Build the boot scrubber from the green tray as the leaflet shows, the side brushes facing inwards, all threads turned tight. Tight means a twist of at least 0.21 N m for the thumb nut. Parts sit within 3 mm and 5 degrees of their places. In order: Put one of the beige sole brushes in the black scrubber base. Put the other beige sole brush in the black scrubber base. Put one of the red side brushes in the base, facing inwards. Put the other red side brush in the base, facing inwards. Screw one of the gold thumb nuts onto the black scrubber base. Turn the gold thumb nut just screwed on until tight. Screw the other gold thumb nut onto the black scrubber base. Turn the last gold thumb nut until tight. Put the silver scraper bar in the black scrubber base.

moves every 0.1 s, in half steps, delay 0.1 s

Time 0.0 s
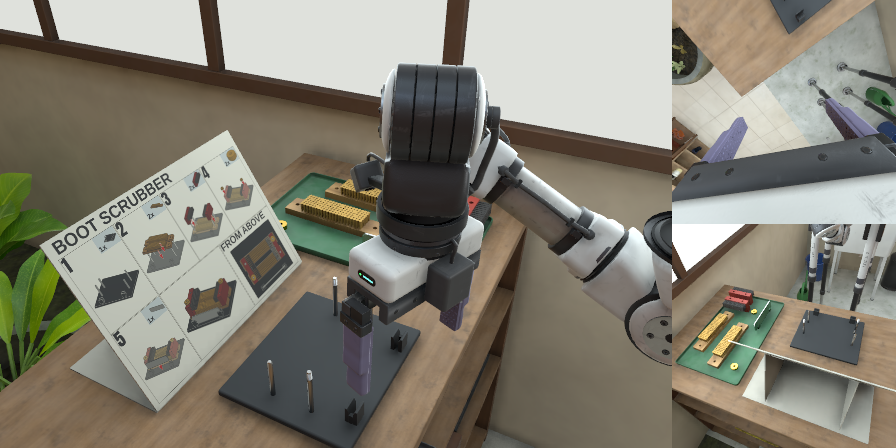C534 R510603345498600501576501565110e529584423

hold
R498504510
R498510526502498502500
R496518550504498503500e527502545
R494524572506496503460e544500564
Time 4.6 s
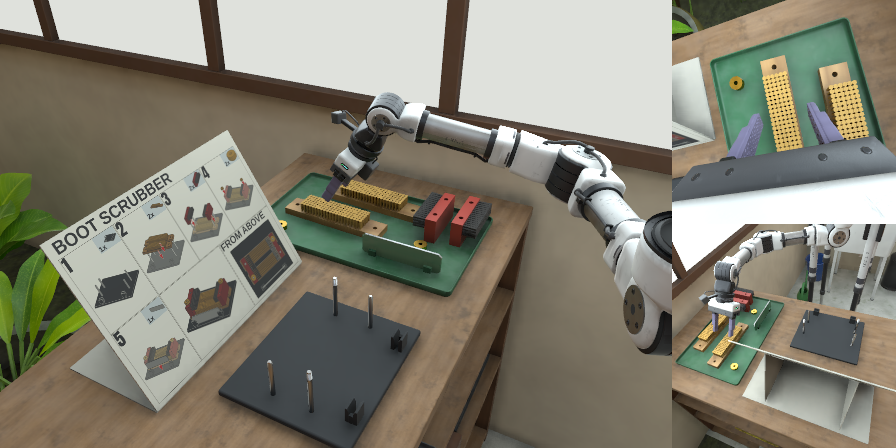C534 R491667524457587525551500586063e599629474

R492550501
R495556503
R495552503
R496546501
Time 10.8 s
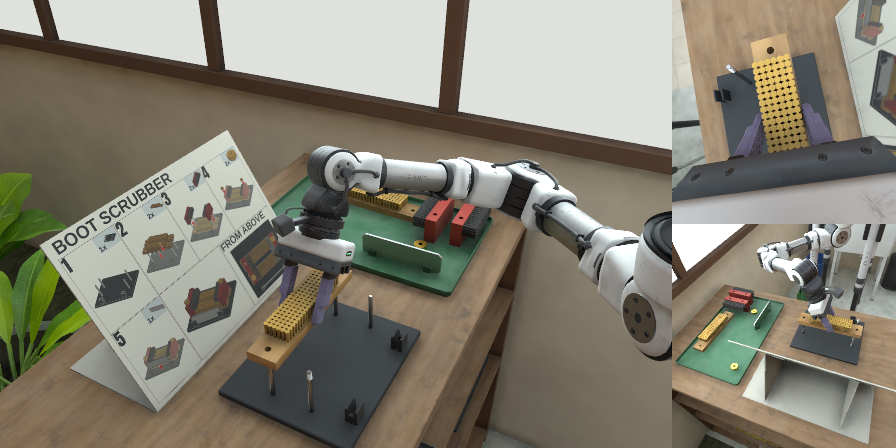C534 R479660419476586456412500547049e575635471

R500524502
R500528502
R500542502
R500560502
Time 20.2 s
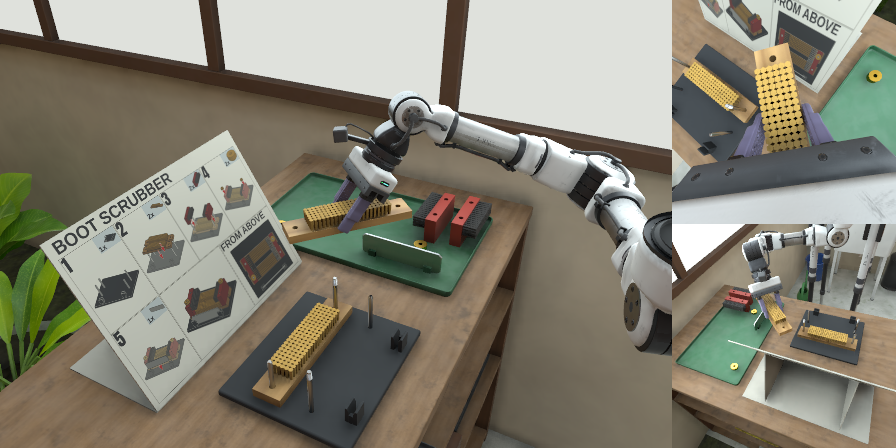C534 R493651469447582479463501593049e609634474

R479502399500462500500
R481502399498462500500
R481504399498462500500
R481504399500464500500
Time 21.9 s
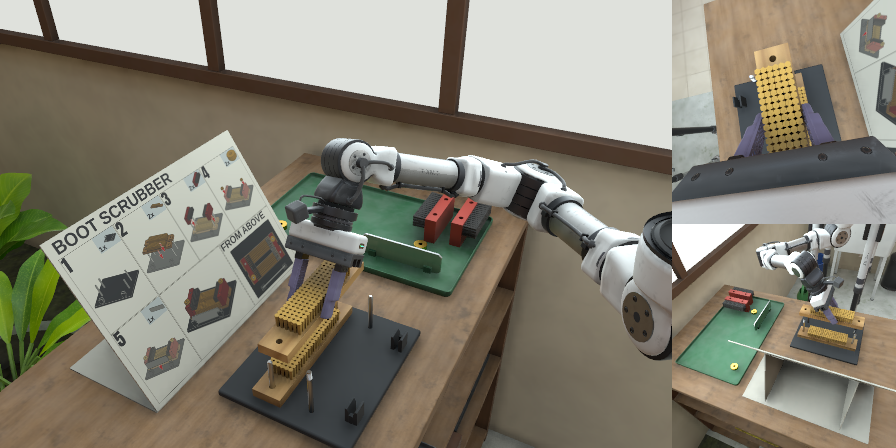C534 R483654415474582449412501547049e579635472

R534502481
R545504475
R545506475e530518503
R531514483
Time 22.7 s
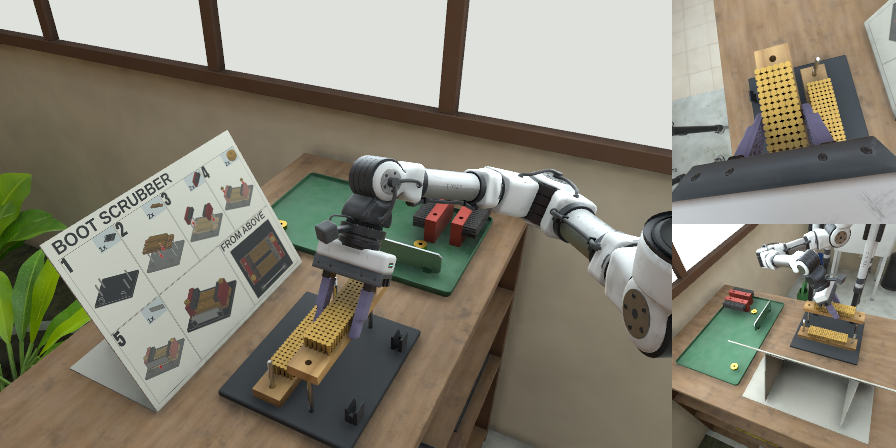C534 R493659409473582449412501547049e587640473

R500522502
R500524502
R500528500
R500542500
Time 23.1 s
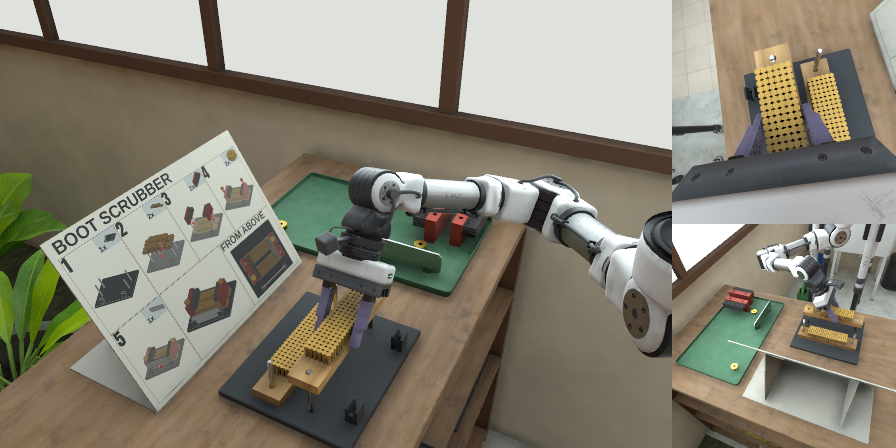C534 R493664409473582449412501547049e588643472

R500556502
R500560502
R500552500
R500538502
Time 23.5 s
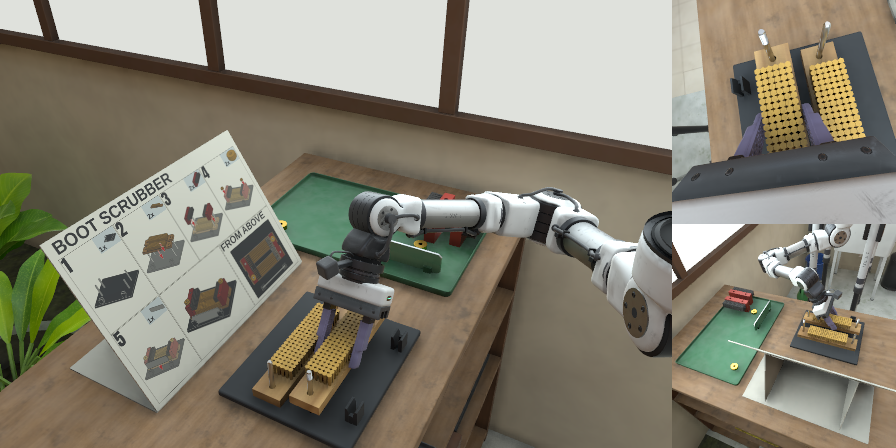C534 R493675409473582449412501547049e590649471

R500526502
R500512502
hold
hold
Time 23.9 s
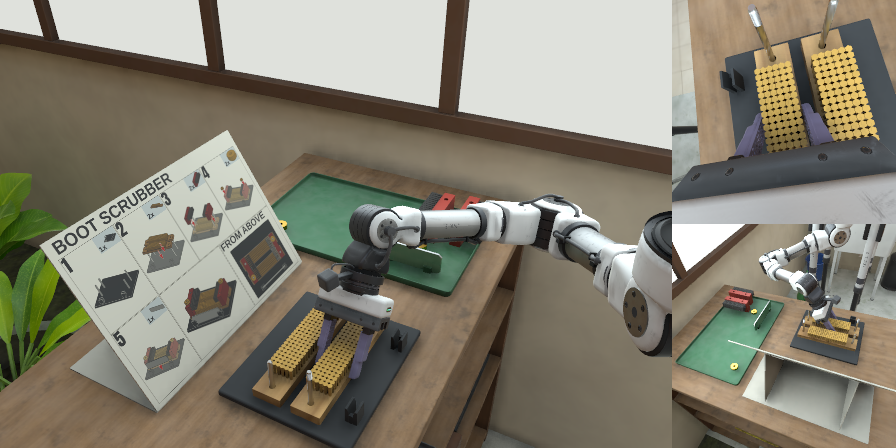C534 R493679409473581449412501547049e591652470

R500504500500500500510
R500504500500500500508
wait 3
R500500500
R500490502
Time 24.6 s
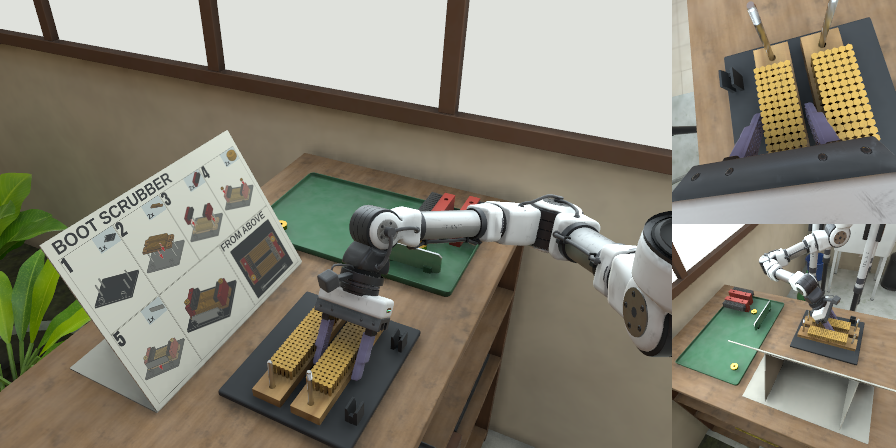C534 R493680409473582449412501547057e591652470

R501474504
R502454511500502500500
R506436521500506500500
R507434532500516500500
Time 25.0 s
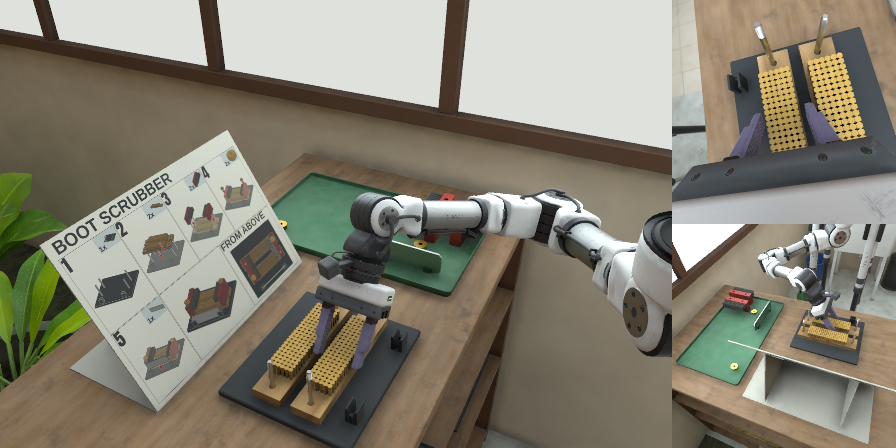C534 R494673411473582449412500548057e591650471

R506444536498526502500
R506454538495534503509
R507460542495538503500
R507462544497538504500
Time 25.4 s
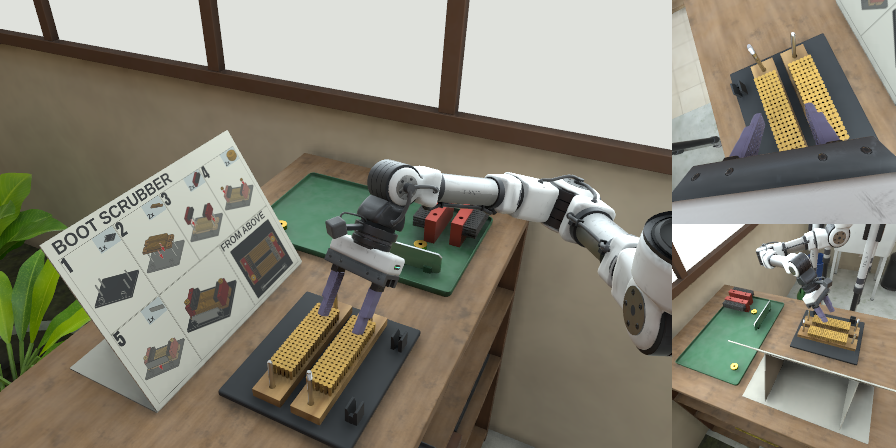C534 R495662418462580454424500565057e597644473

R506466548497538504500
R508468550497538504500
R509472552497538504500
R509474552497538504500
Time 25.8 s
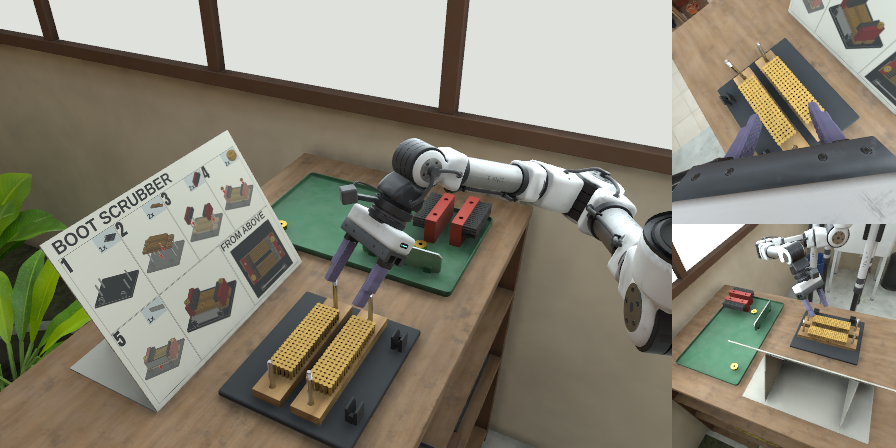C534 R496654429448578466445500584066e607640473

R509474554497538504500e537492496
R511478557499538504500
R513482557499538504500
R513482557499538504500
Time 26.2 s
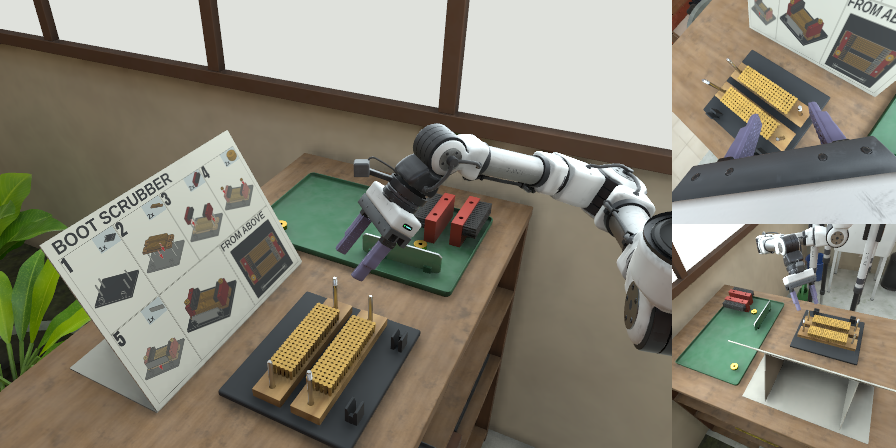C534 R499650440439577481470500596066e615638472

R512482559499538504500
R512484559499538504500
R514486559501538504500
R514490561501538504500
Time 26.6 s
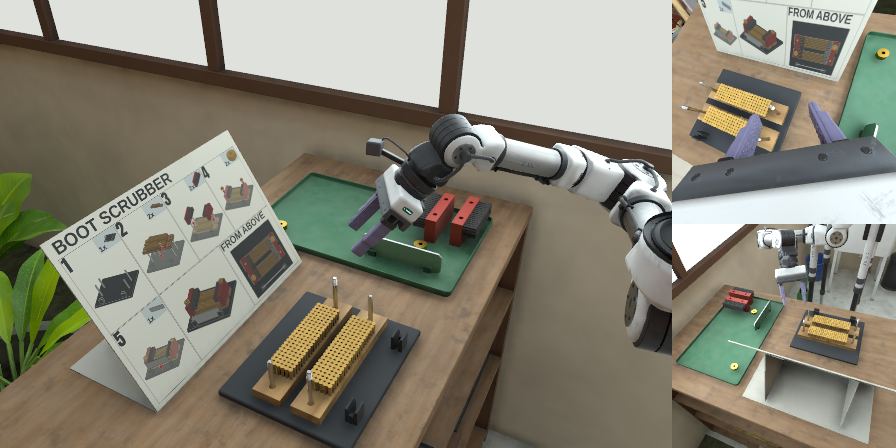C534 R501646453433575498498501600066e622635471

R514492561501538504500
R516492562501538504500
R516494560501538504500
R516496560501538504500
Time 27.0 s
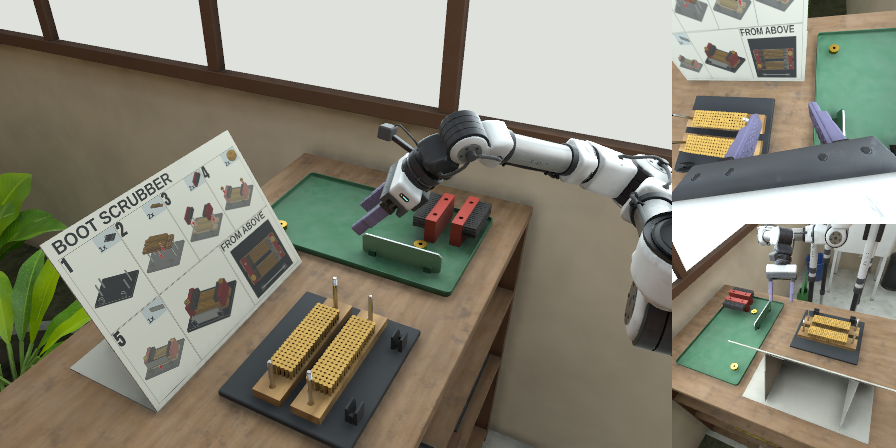C534 R504644466433572517526500597066e627632470

R516498562501538504500
R518498562501538504500
R518500560504538503500
R518502560504538503500
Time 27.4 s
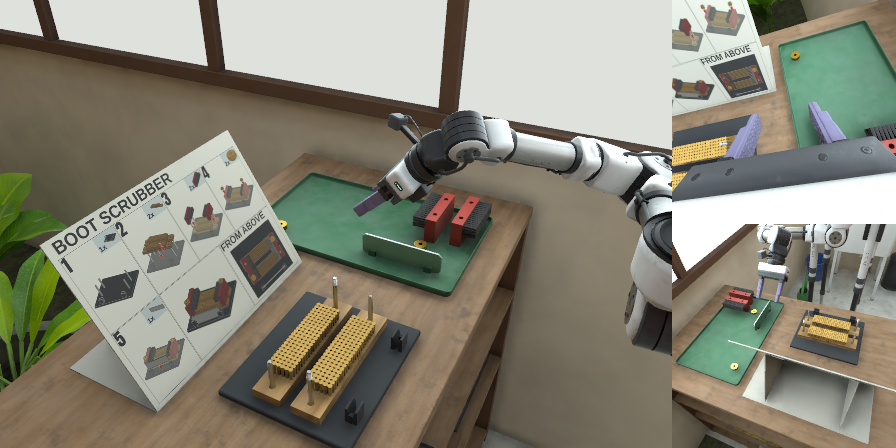C534 R508644479439570536551501586066e629630469

R518504560504538503500
R520506560504538503500
R520508560504538503500
R519510558504538503500
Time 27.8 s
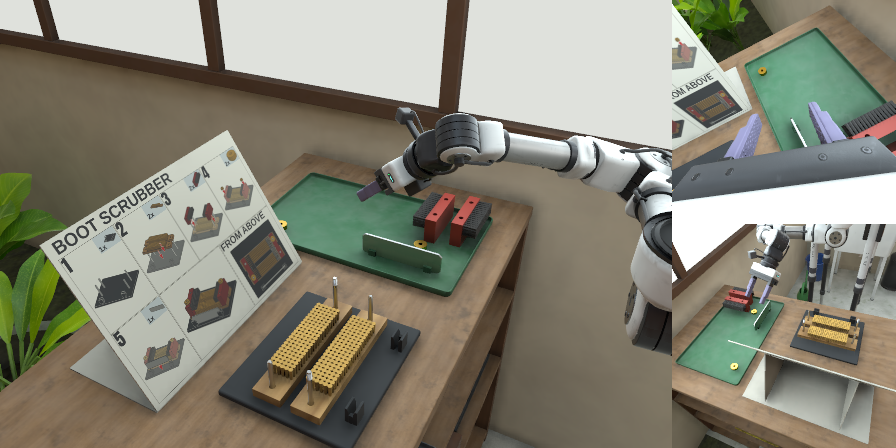C534 R512645491450568553573500568066e628629470

R520510558504538503500
R520512558504538503500
R521512556504538503500
R521516554504538501500
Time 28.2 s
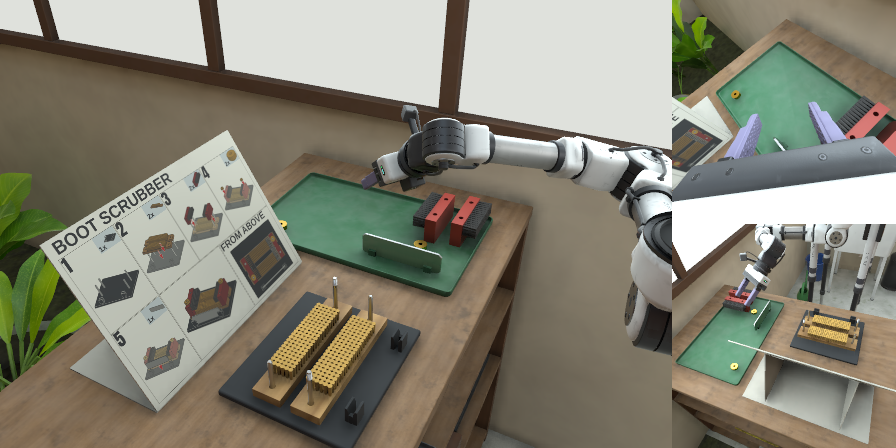C534 R516647504465566567589501546066e625628471

R521516554506538501500
R521518554506538501500
R521518552504540501500
R520522550504538501500e464490510
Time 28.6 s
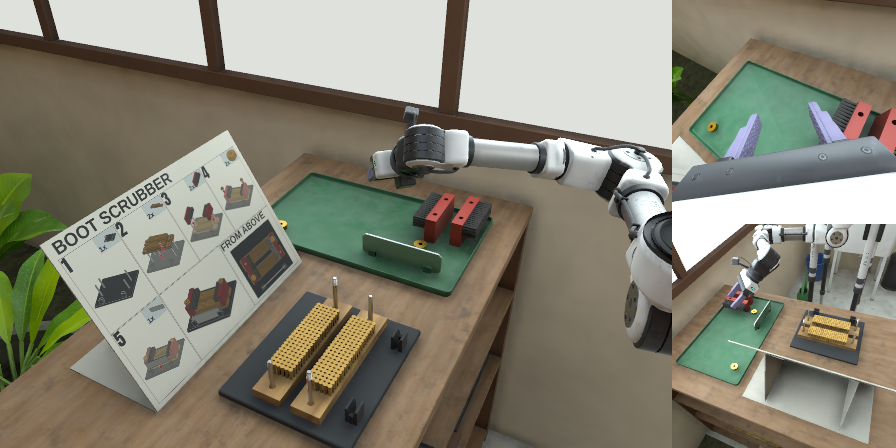C534 R521651516485563576598500519066e619628472

R520522550504538501500
R522522550504538499500
R522522548504538499500
R521524546504538499500
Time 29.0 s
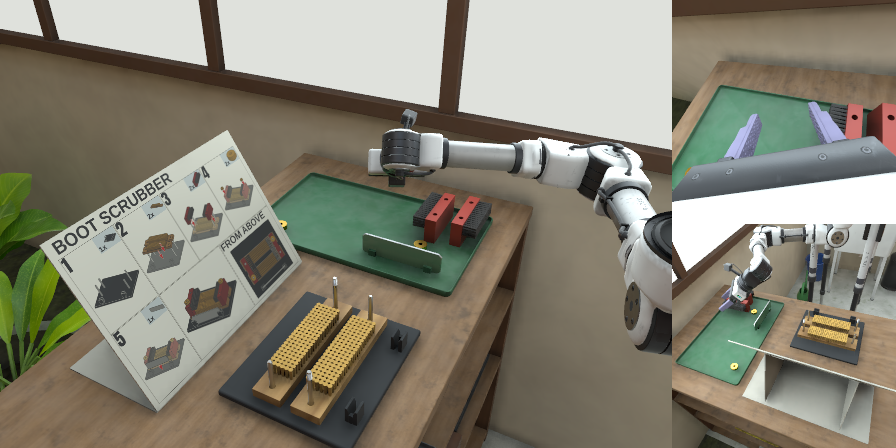C534 R525656526507561579600500491066e611628474

R521524546504538501500
R519524544504536499500
R520522540504534499500
R515518531504528499500
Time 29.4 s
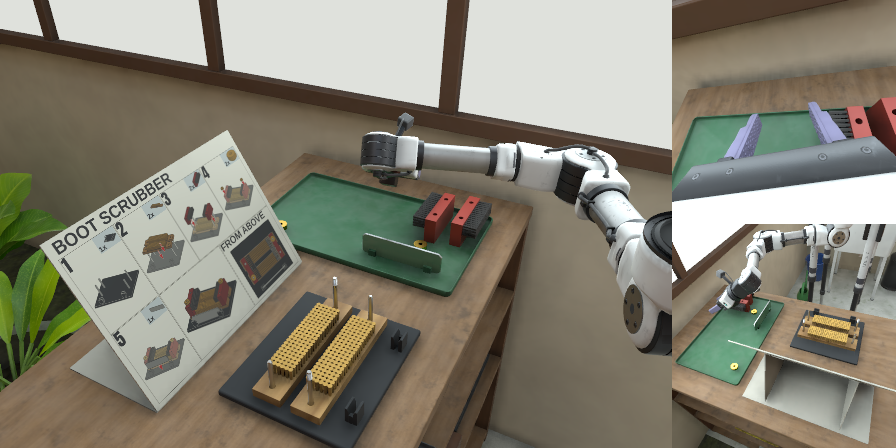C534 R529661536529559576594500465066e602630474

R510514522502520498500
R506506513502510500500
R501502504
Re492392497
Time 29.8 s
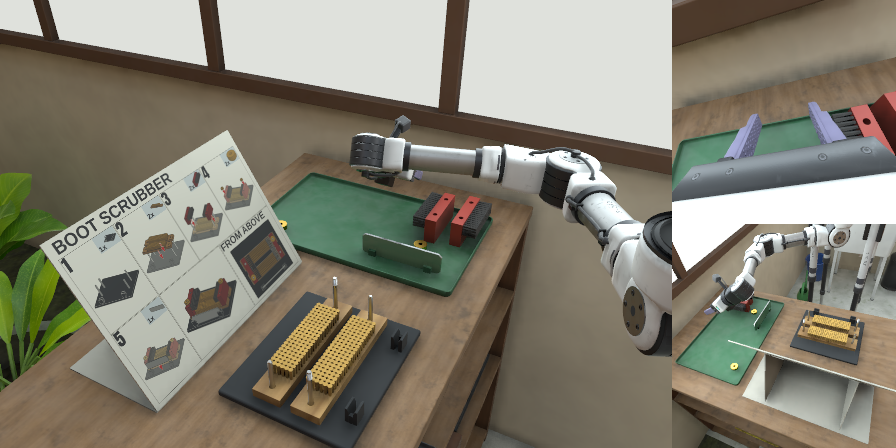C534 R531663540538557572588500453066e596631474

R500500500
R508494501500502500500
hold
hold
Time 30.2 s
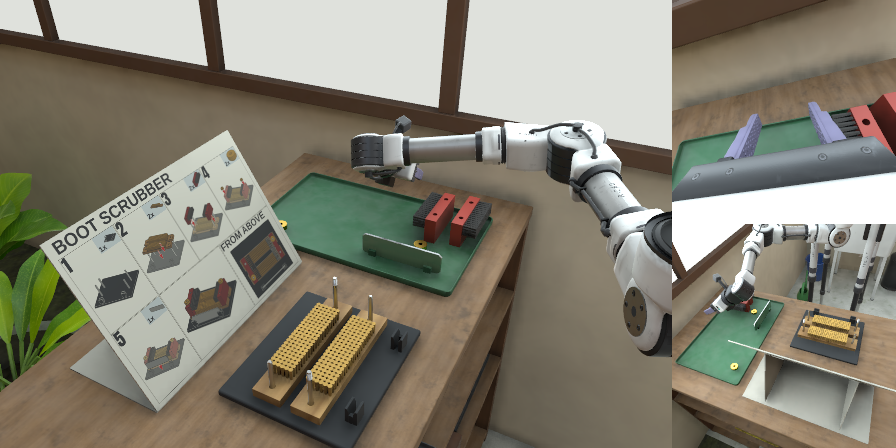C534 R531663540539557572588500453066e595617474

hold
hold
B493505500
B481514500
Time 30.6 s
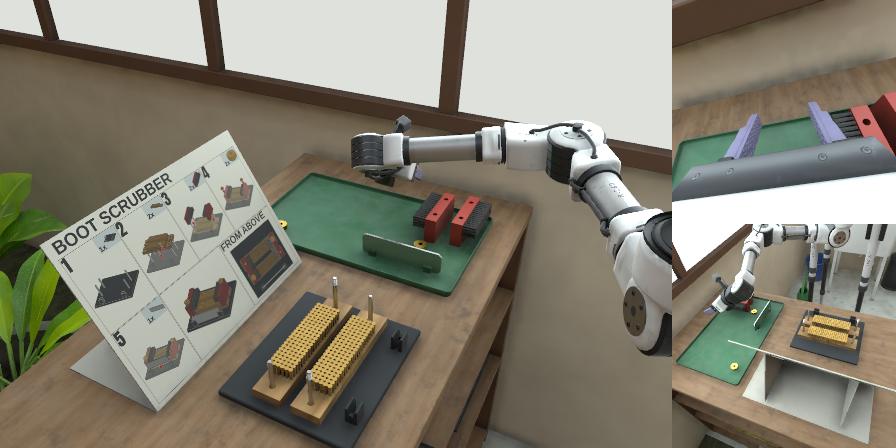C534 R531664540538557572588500453066e595617474

B468524500
B460531500
B457533500
B459531500
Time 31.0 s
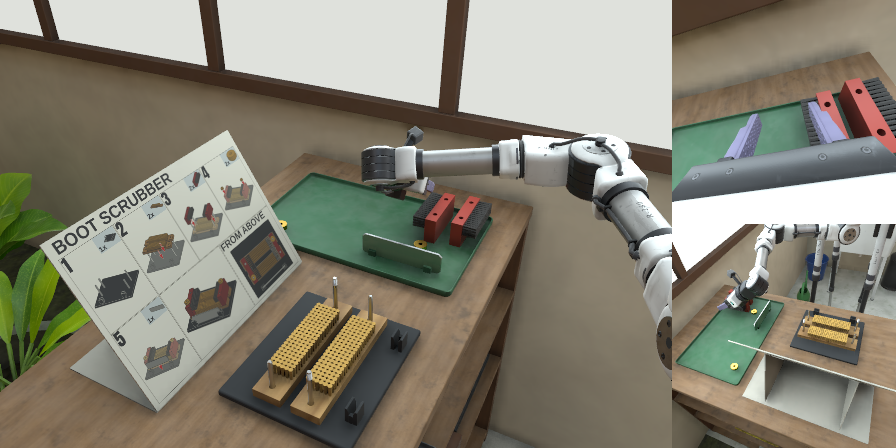C534 R537663524538557572588500453066e600617460

B466525500
R500500502 B478516500
B491506500
hold
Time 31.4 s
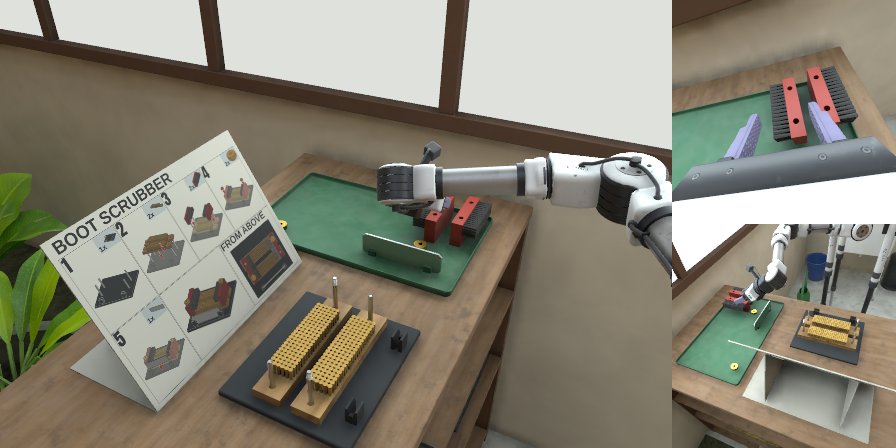C534 R542663508538557573588500453066e605617443

hold
hold
hold
hold
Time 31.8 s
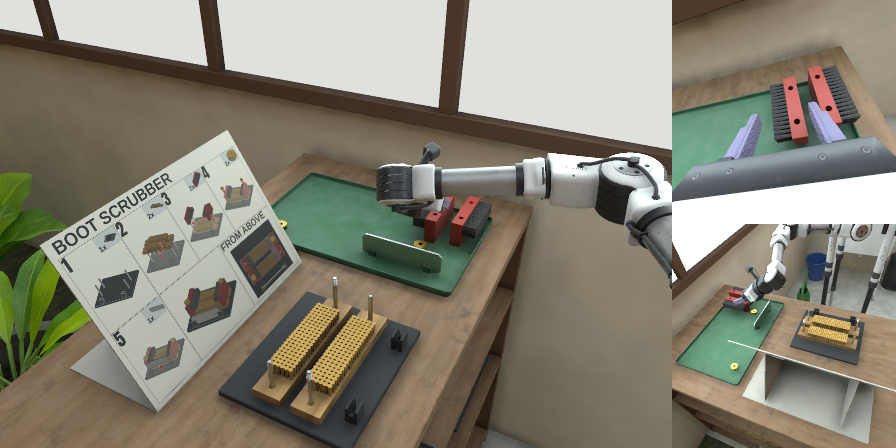C534 R542663509538557572588500453066e605617443

R500502502
R505510507
R509522516
R514534525
R517538529
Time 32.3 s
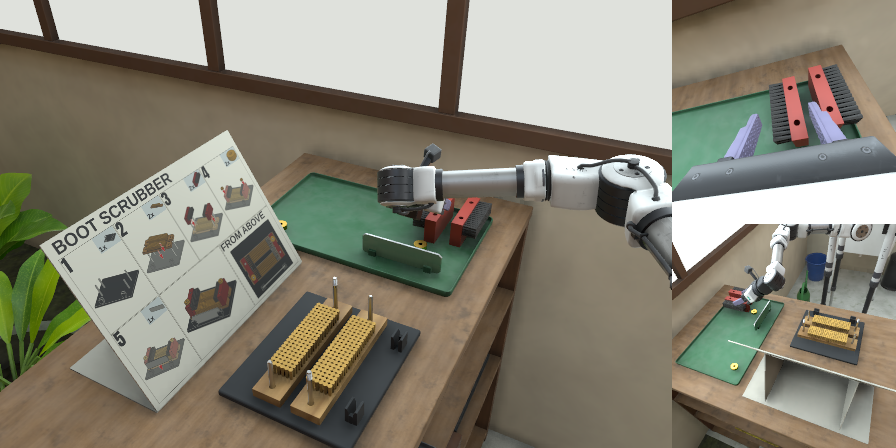C534 R542665511538557572588500453066e606619443

R517540529
R516536527
R514530523
R511524516
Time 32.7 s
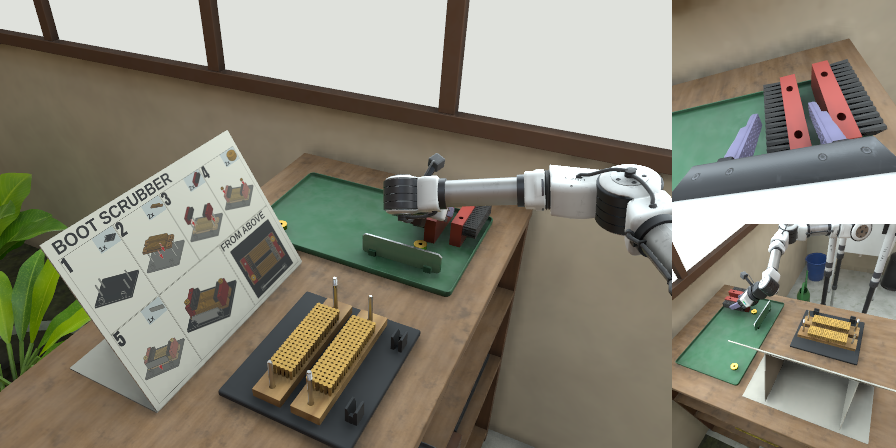C534 R546674517539557572588500453066e606623443

R507512509
R502504502
hold
R498500500500500500460
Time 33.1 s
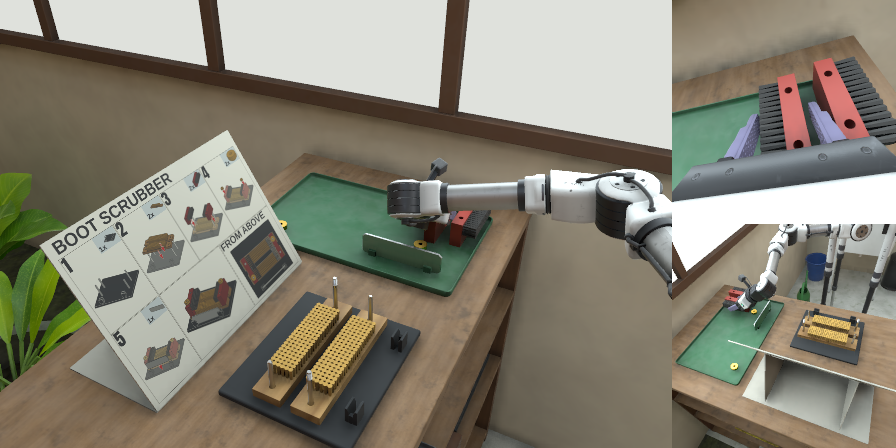C534 R547677519538557572588500453066e607625443

R500500500500502500460
R500500500500500500460
hold
R500498500500500500460
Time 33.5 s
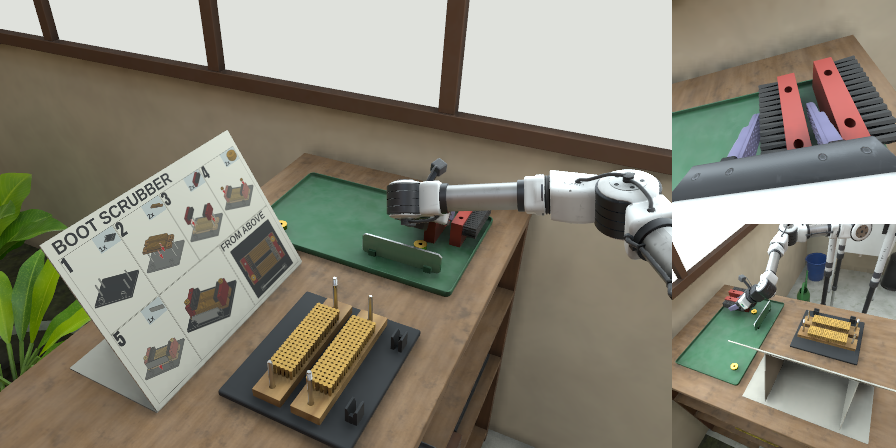C534 R547677519539557572588500453054e607625443

R500500500500500500490
R500500500500500500490
R500500500500500500490
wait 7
R498498500
hold
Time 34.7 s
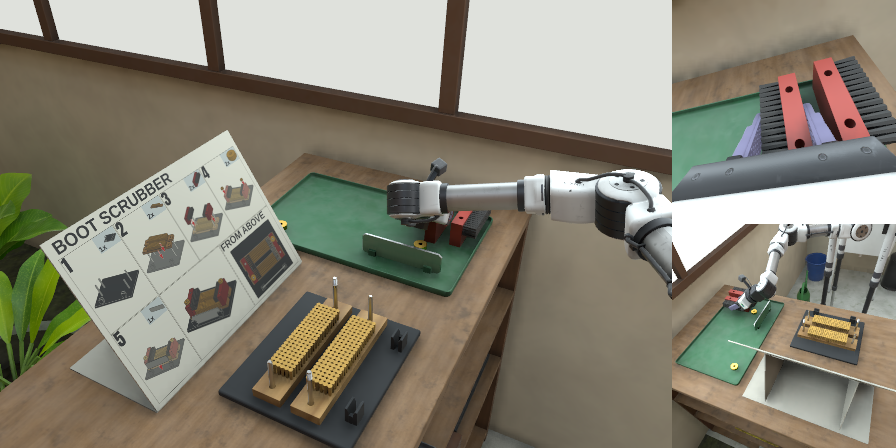C534 R547677519539557572588500453051e607625443

hold
hold
R498482498
R495464491500498500500
R485450479500490500500
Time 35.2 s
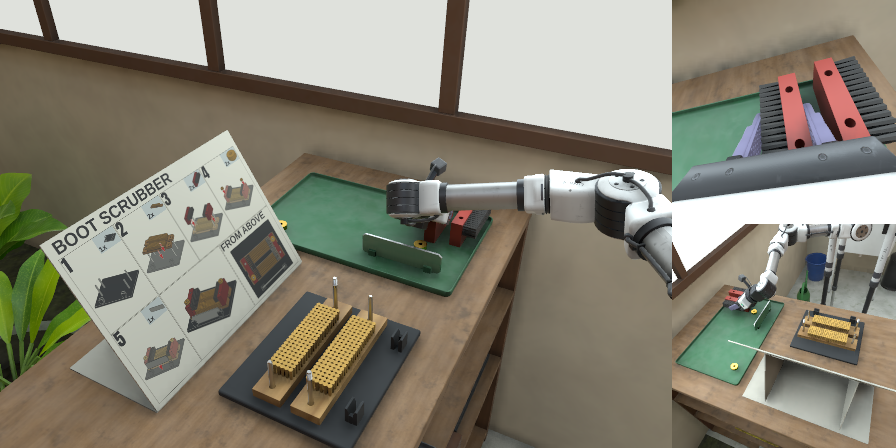C534 R547676519539557572588500453051e606624443

R477448468500480500500
R471452458500468498500
R468460452500462498500
R462468449500462500500
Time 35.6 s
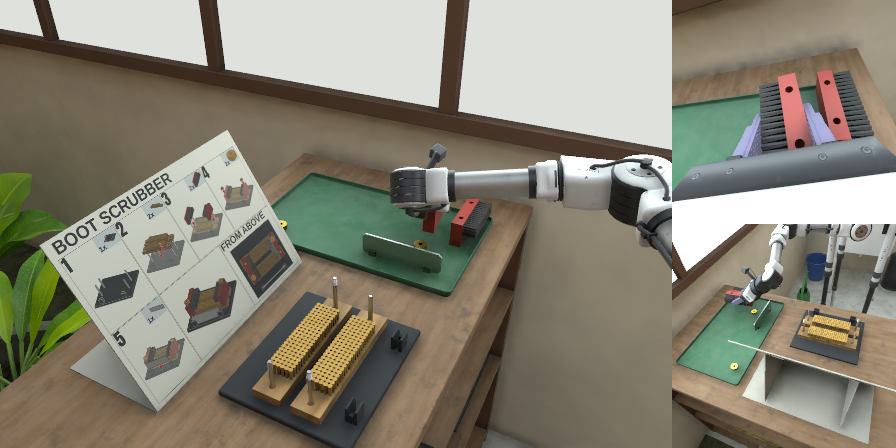C534 R543665513528557577594500466051e612617443

R460472447500462500500
R459474444500460500500
R461478443498460500500
R459480440498460500500
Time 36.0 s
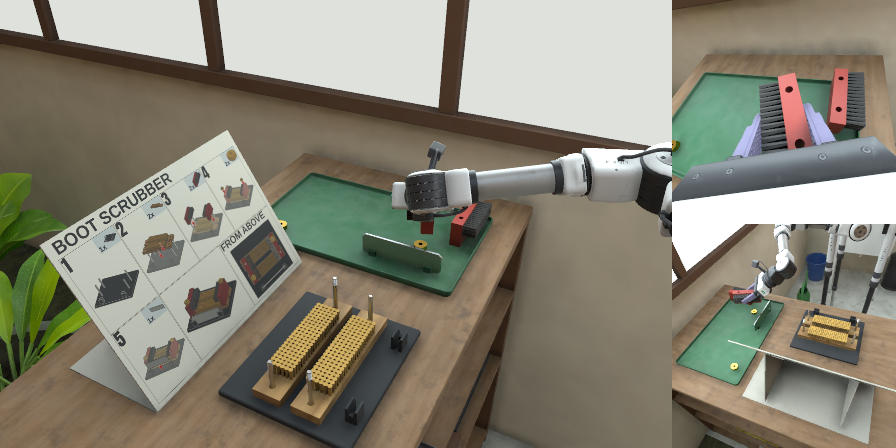C534 R534659501505557582600500494051e620612442

R459482440500460500500
R459482440500462500500
R460484438500462500500e526484492
R458486438500460500500
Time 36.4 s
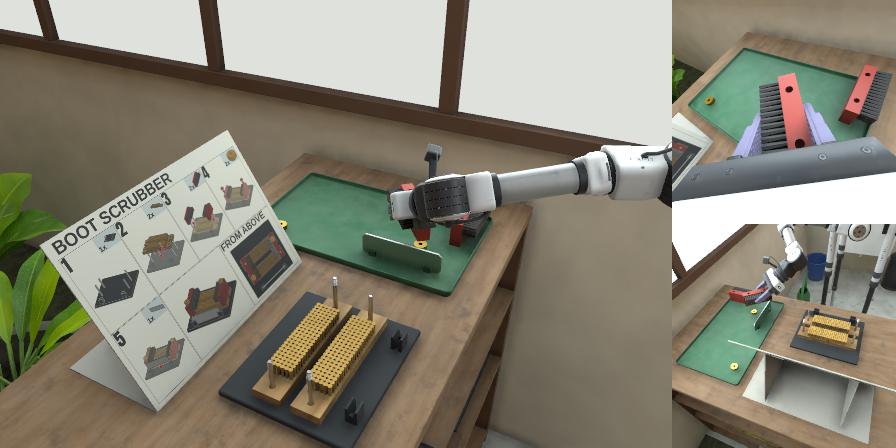C534 R526655489482558580597500523051e626610440

R458486436500460500500
R460486436500460500500
R460488436500460500500
R460488434500462500500e515490494
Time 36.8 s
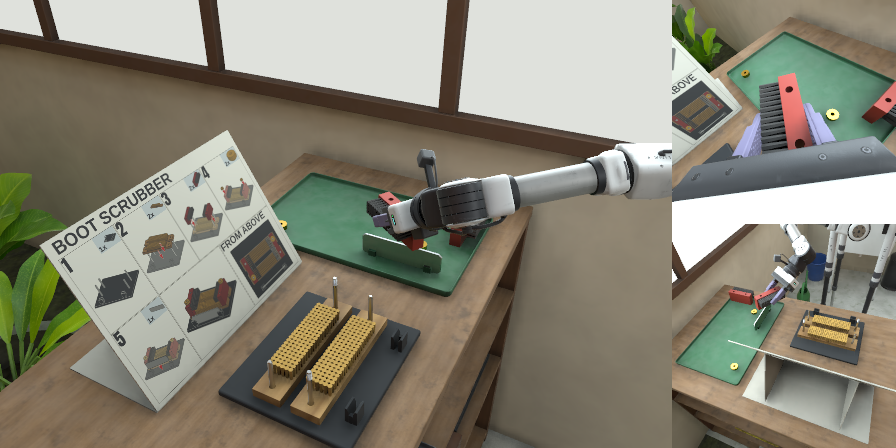C534 R517652475460558571587500550051e631608439

R460490434500462500500
R460488434500460500500
R460490434498460500500
R464490437500462500500
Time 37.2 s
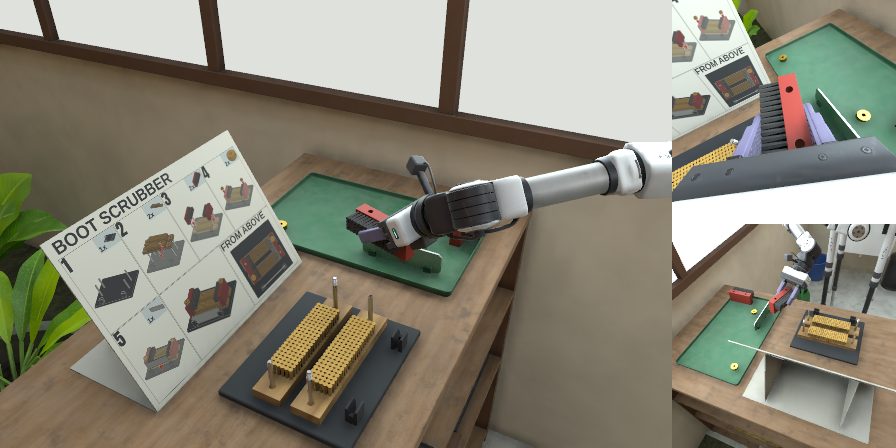C534 R509650461441558557569500572051e633607438

R467490442500466500500e500490498
R477492457500476500500e498488498
R484494473500484500500e496494499
R492498486e500498500
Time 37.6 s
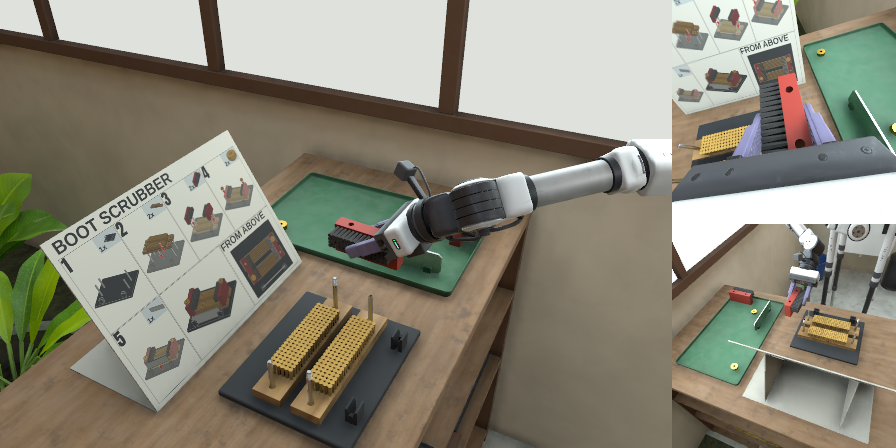C534 R502648449430558541550500586051e633605438

hold
hold
hold
R492502486
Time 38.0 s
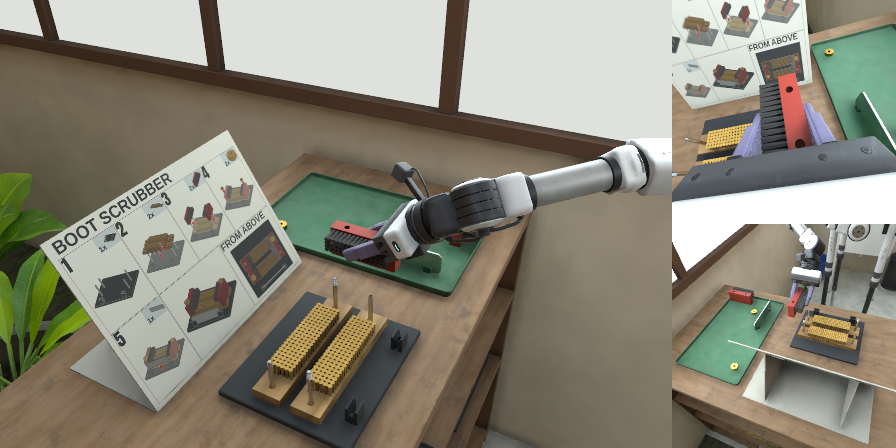C534 R501647448428558539547500588051e633605438

R485504471
R477506457500500502500
R475506457
R479512466
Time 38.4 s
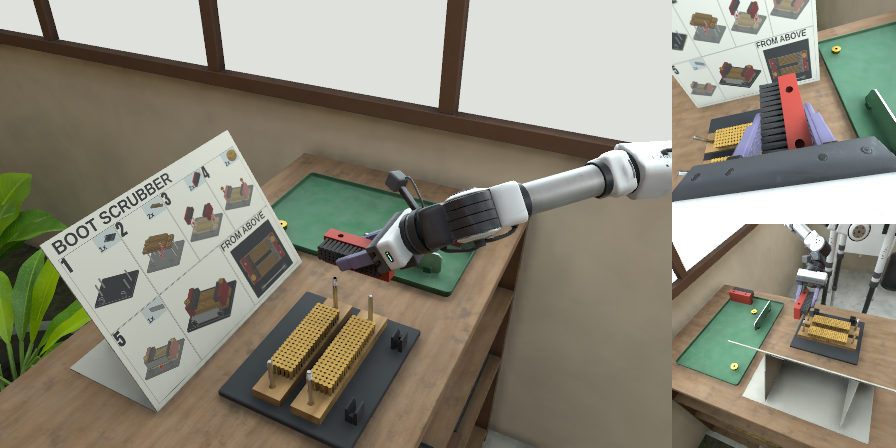C534 R498648441428557539547500588051e629606439

R489520482e481508505
R497524493
R500522498
R500522498
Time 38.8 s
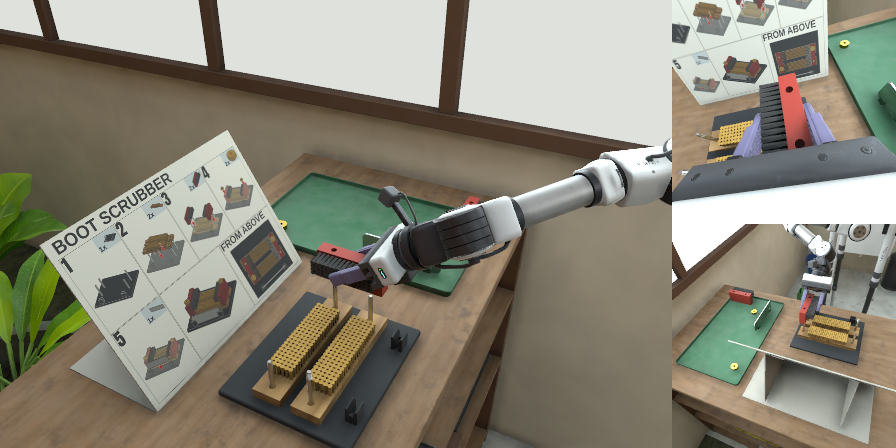C534 R496653438428557539548500588051e624609440

R500522500
R500522500
R500522500
R500530500
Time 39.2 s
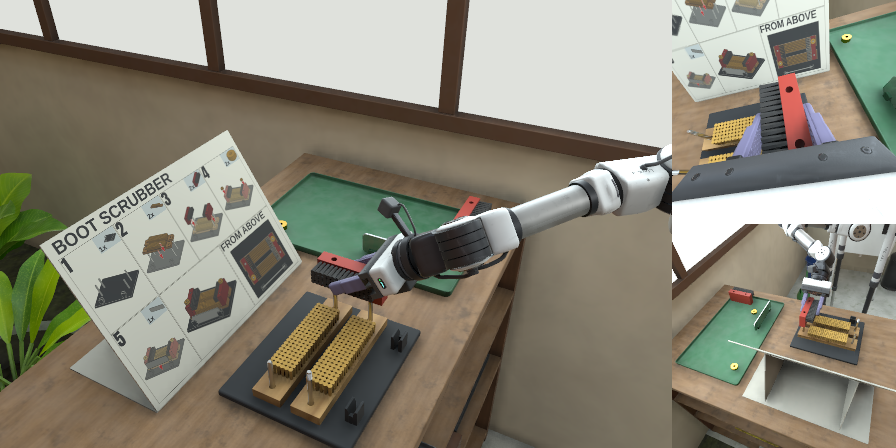C534 R496657438428557539547500588051e624612441

R500542500e493524503
R500546500
R502544500
R502534502
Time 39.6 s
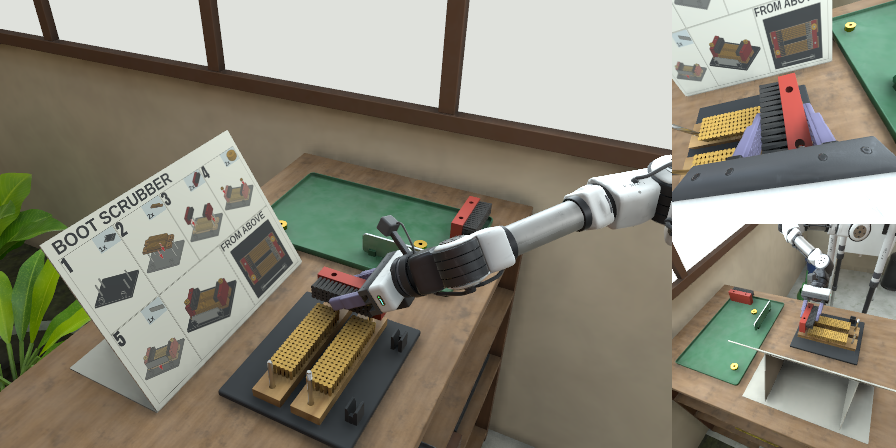C534 R495666438428557539547500588051e623618442

R502524500
R500512500
hold
hold
